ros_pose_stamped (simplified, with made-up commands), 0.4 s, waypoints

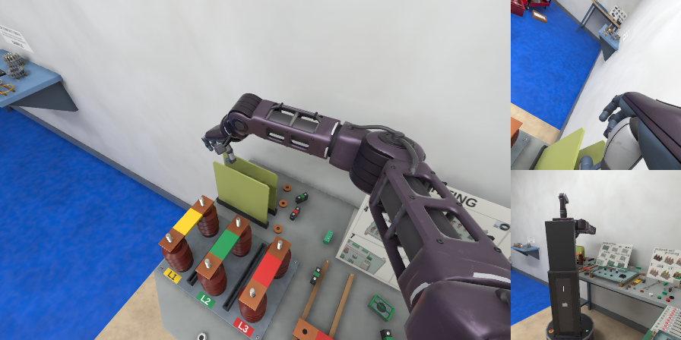R 604 11 228, 0 0 -100, 76 65 0, 33, tips 13 8 92, 13 71 92, 5 36 62, -8 34 56, -18 32 50. Base. Head -9 49. Camera 130 -14 705, 65 -10 -75, -15 -99 0
pose: {position: {x: 0.6036, y: 0.0112, z: 0.2276}, orientation: {x: -0.421, y: -0.907, z: 0.002, w: 0.001}}
gripper: {position: 0.0329}
thumb: {thumb_x: 0.0126, thumb_y: 0.0082, thumb_z: 0.0920}
index: {index_x: 0.0129, index_y: 0.0710, index_z: 0.0923}
middle: {middle_x: 0.0053, middle_y: 0.0365, middle_z: 0.0621}
ring: {ring_x: -0.0083, ring_y: 0.0338, ring_z: 0.0557}
little: {little_x: -0.0183, little_y: 0.0323, little_z: 0.0501}
base: {forward: 0.0000, left: 0.0000, turn_left: 0.000}
head: {pan: -0.151, tilt: 0.852}

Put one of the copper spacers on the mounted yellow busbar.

pose: {position: {x: 0.5932, y: -0.0519, z: 0.2236}, orientation: {x: -0.512, y: -0.859, z: 0.002, w: 0.002}}
gripper: {position: 0.0255}
thumb: {thumb_x: 0.0126, thumb_y: 0.0132, thumb_z: 0.0900}
index: {index_x: 0.0129, index_y: 0.0650, index_z: 0.0913}
middle: {middle_x: 0.0054, middle_y: 0.0367, middle_z: 0.0620}
ring: {ring_x: -0.0083, ring_y: 0.0338, ring_z: 0.0558}
little: {little_x: -0.0180, little_y: 0.0324, little_z: 0.0497}
base: {forward: 0.0000, left: -0.0001, turn_left: 0.000}
